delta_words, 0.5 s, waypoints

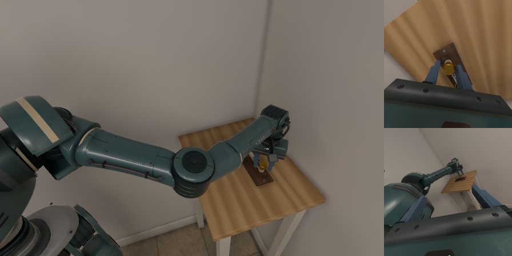R -347 266 -78, 63 12 77, 70 33 -63, 110. L 202 564 446, -1 100 0, -91 -1 41, 37. Base. Camera 631, -5 64 76, 100 8 0

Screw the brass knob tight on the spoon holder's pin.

R right 0 L up 1 away 1 ccw 22 B500500500
